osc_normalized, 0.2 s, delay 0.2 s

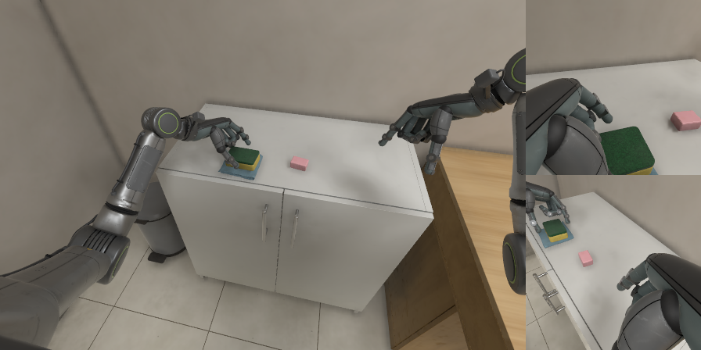R 662 -200 169, -37 25 -89, 80 57 -18, 83, tips 18 -13 147, 18 124 148, 8 52 89, -12 48 79, -25 46 71. L 720 217 50, -1 -63 -78, -99 9 -5, 59, tips 18 -3 148, 18 -108 149, 7 -52 89, -12 -48 79, -26 -47 71. Head 13 45. Camera 136 18 561, 69 16 -71, 22 -98 0

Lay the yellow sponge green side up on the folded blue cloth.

[0.000, 0.000, 0.000, 0.000, 0.000, 0.000, -0.46, 0.000, 0.000, 0.000, 0.000, 0.000, 0.000, 0.000, 0.000, 0.000, 0.000, 0.000, 0.000, 0.000, 0.000, 0.000, -0.069, 0.132, 0.135, 0.139, 0.000, -0.027, -0.17, 0.000, 0.014, 0.000, 0.000, -0.012, 0.000, 0.000, 0.000, 0.000, 0.000, 0.000, 0.000, 0.000, 0.000, 0.000, 0.000, 0.000]
